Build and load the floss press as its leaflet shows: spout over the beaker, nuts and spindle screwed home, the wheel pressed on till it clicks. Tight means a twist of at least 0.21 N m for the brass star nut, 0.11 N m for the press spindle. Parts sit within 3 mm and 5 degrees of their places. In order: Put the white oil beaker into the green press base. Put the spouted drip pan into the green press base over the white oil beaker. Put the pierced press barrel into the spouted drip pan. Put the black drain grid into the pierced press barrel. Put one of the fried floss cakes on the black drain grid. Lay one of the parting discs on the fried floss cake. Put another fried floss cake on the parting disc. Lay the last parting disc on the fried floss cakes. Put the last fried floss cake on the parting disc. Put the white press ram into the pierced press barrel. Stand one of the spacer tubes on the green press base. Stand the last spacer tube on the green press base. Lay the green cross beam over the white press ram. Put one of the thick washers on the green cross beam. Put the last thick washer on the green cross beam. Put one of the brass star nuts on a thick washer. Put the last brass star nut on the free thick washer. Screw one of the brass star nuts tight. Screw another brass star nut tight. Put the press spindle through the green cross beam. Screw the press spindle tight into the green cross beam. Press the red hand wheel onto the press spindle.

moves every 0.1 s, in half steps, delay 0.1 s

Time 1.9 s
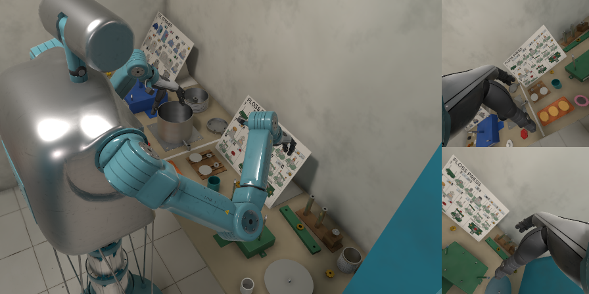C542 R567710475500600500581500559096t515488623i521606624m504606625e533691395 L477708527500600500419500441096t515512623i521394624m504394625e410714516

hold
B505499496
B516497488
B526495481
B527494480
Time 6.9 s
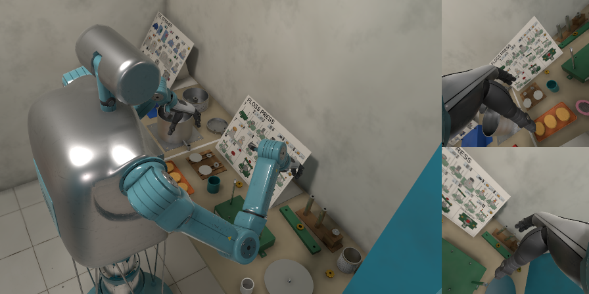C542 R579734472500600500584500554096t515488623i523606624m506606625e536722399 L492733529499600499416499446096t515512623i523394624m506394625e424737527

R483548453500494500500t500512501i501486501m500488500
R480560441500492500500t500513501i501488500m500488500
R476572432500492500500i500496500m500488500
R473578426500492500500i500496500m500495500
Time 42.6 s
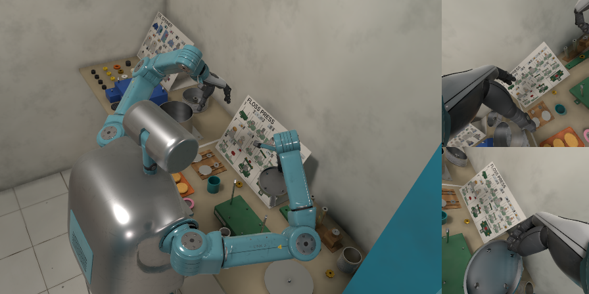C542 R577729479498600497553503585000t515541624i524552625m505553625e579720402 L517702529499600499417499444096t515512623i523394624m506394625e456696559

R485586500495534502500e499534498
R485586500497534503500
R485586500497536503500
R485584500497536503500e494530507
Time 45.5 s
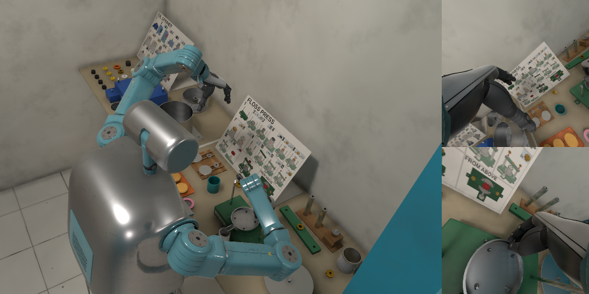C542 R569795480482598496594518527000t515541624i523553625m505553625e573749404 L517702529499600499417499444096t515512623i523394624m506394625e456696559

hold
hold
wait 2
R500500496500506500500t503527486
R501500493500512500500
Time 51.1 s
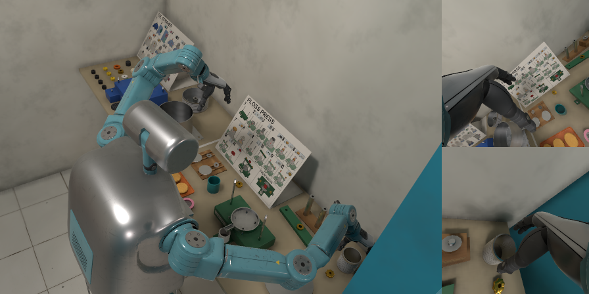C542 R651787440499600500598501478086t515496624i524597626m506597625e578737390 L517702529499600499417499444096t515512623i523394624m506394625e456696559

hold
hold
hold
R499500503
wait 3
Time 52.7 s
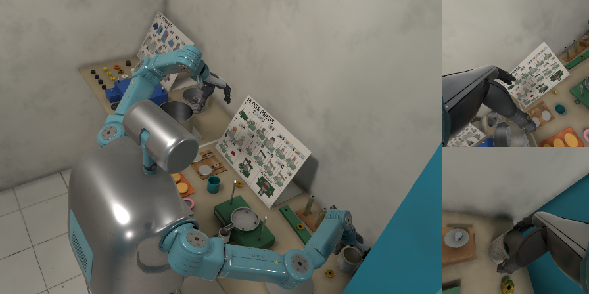C542 R651796442500600500598500479086t515496624i524597626m506597625e577741393 L517702529499600499417499444096t515512623i523394624m506394625e456696559

R500500500t500503500i500498500m500497500
Rt500505500i500495500m500495500
Rt500505500m500495500
Rt500505500i500496500m500495500
Rt500505500i500496500m500495500
Rt500505500i500496500m500495500
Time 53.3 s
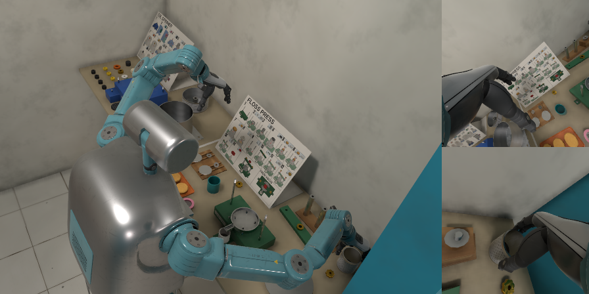C542 R651796442500600500598500479075t515502624i524592626m506592625e577741393 L517702529499600499417499444096t515512623i523394624m506394625e456696559

Rt500505500i500496500m500495500
Rt500505500i500495500m500499500
Rt500504500i500495500m500501500
Rt500499500i500495500
Rt500503500i500499500m500498500
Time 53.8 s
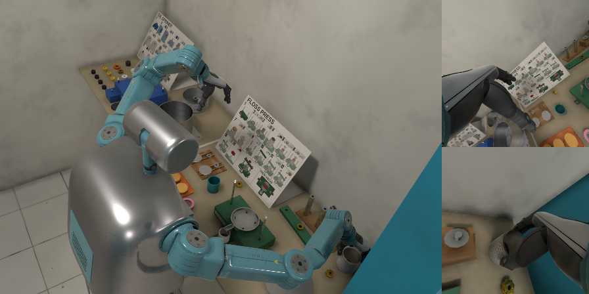C542 R651796442500600500598500479065t515508624i524586625m506589625e577741393 L517702529499600499417499444096t515512623i523394624m506394625e456696559

Rt500511500i499496500m500494500
Rt501518499i499493500m500491499
Rt501518499i499492500m500492499
R500498500t501518499i499491500m500491499
R498484501t501518498
R492466501
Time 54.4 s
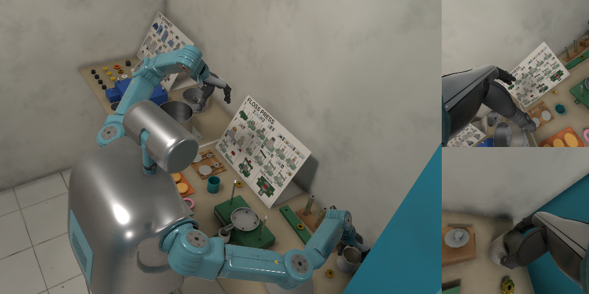C542 R651796442500600500598500479062t515509625i524585626m506587625e577741393 L517702529499600499417499444096t515512623i523394624m506394625e456696559

R471446504500498500500
R450436507
R437430507500498500500e506474460
R429428508500496500500
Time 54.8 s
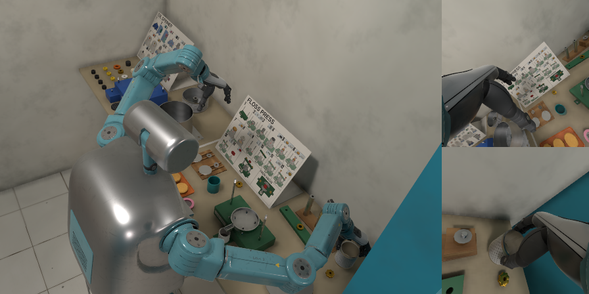C542 R645786443501600500598499480061t515510624i524585626m506587625e578738388 L517702529499600499417499444096t515512623i523394624m506394625e456696559

R425428510
R424430510499498503500
R424430510499498503500
R424432510
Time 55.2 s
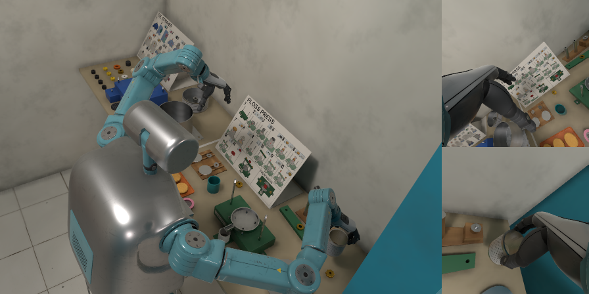C542 R630771445501600500598499482061t515510624i524585626m506587625e579733381 L517702529499600499417499444096t515512623i523394624m506394625e456696559

R422432511501498502500
R422432511499496503500e504462505
R422432511e506440504
R422432511498498501500e504426505
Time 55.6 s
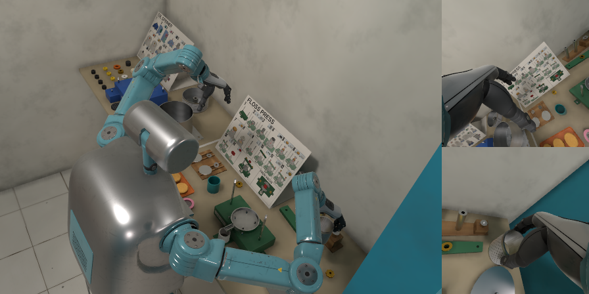C542 R614757447501600500599499484061t515510624i524585626m506587625e579728381 L517702529499600499417499444096t515512623i523394624m506394625e456696559

R422432511501498502500e500424511
R422432511501498502500e497422512
R424436510499498503500e492418517
R428440511e488416512
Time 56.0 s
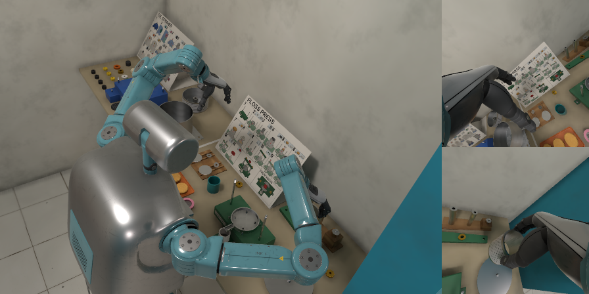C542 R597743450501600500599499485061t515510624i524585626m506587625e580712382 L517702529499600499417499444096t515512623i523394624m506394625e456696559

R442450507498498501500e485428511 Le498500501
R459464506e486446508
R479482503
hold
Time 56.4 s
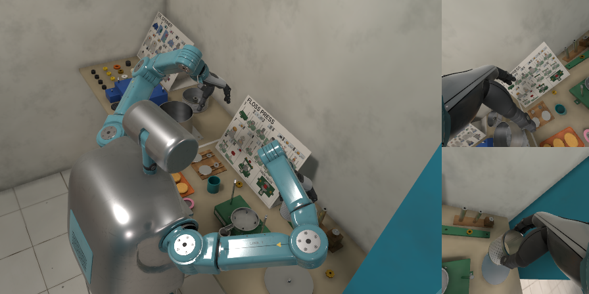C542 R586734451501600500599499487061t515510624i524585626m506587625e577698385 L517702529499600499417499444096t515512623i523394624m506394625e456696559

hold
R500498500
B500501500
B500507500
B500519499
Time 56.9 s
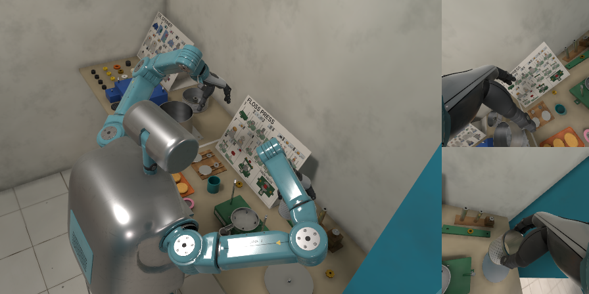C542 R584732451500600500599500487061t515510624i524585626m506587625e576697385 L517702529499600499417499444096t515512623i523394624m506394625e456696559

B499532497
B499543497
B499552497
B499558496
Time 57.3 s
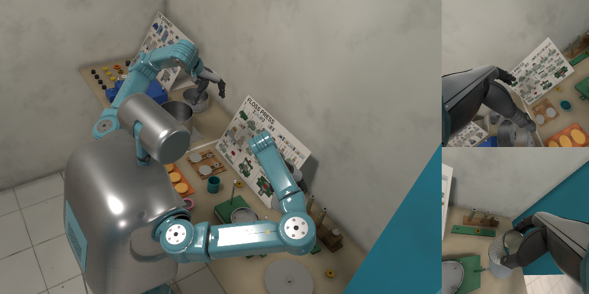C542 R577732461500600500599500486061t515510624i524585626m506587625e569697395 L510702539499600499417499445096t515512623i523394624m506394625e450696569

B499560495
B499560495
B499557496
B500551496
